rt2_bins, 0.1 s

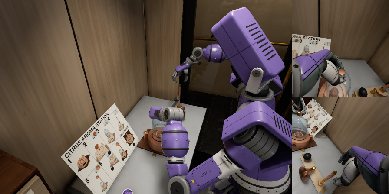R 413 -430 1125, 0 0 -100, 91 41 0, 52, tips 15 14 124, 24 80 125, 6 80 125, -10 40 66. L 424 -51 1112, 6 -70 -71, -100 -8 0, 19, tips 16 -30 124, 23 -64 125, 7 -64 124, -10 -43 56. Base. Camera 139 681 1749, 37 -74 -55, -91 -41 -5

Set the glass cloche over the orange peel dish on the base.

0 128 128 128 128 128 128 117 128 128 128 128 128 128 128 128 128 128 128 128 129 128 123 128 128 128 244 128 128 128 128 128 128 128 128 128 128 128 128 128 128 128
